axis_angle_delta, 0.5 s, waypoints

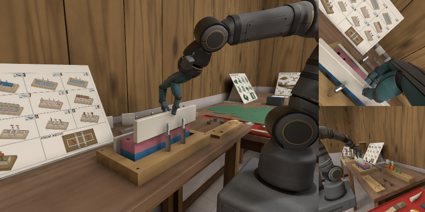R 310 209 133, 0 0 -100, 100 0 0, 7, tips 12 28 104, 20 48 105, 5 48 105. Base. Camera -6 598 238, 66 -73 -18, -74 -67 -1

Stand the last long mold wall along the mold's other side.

position: 0.5 0.7 -2.4; rotation: -0.71 -0.48 -0.52 0.3; gripper: 0.0; thumb: 0.2 1.7 -0.6; index: -0.2 -1.0 -0.4; middle: -0.1 -0.8 -0.4
base: 0.0 -0.1 0.0
